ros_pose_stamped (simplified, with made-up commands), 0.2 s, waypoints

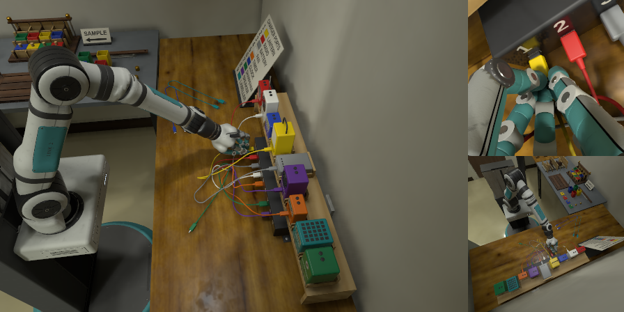R 649 223 28, 68 6 -73, -72 -6 -69, 0, tips 0 -13 143, 14 -2 153, 7 3 150, -4 2 149, -12 -3 152. Base. Camera 512 -505 906, 9 62 -78, 99 -13 1
pose: {position: {x: 0.6488, y: 0.2232, z: 0.0280}, orientation: {x: -0.683, y: 0.630, z: -0.247, w: 0.274}}
gripper: {position: 0.0002}
thumb: {thumb_x: 0.0000, thumb_y: -0.0126, thumb_z: 0.1427}
index: {index_x: 0.0140, index_y: -0.0021, index_z: 0.1530}
middle: {middle_x: 0.0069, middle_y: 0.0033, middle_z: 0.1497}
ring: {ring_x: -0.0035, ring_y: 0.0020, ring_z: 0.1491}
little: {little_x: -0.0119, little_y: -0.0032, little_z: 0.1524}
base: {forward: 0.0000, left: 0.0000, turn_left: 0.000}

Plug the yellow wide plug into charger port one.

pose: {position: {x: 0.6531, y: 0.2224, z: 0.0290}, orientation: {x: -0.686, y: 0.627, z: -0.246, w: 0.275}}
gripper: {position: 0.0079}
index: {index_x: -0.0133, index_y: 0.0043, index_z: 0.1392}
middle: {middle_x: -0.0061, middle_y: -0.0086, middle_z: 0.1399}
ring: {ring_x: 0.0070, ring_y: -0.0100, ring_z: 0.1406}
little: {little_x: 0.0143, little_y: 0.0050, little_z: 0.1385}
base: {forward: 0.0001, left: -0.0001, turn_left: 0.000}
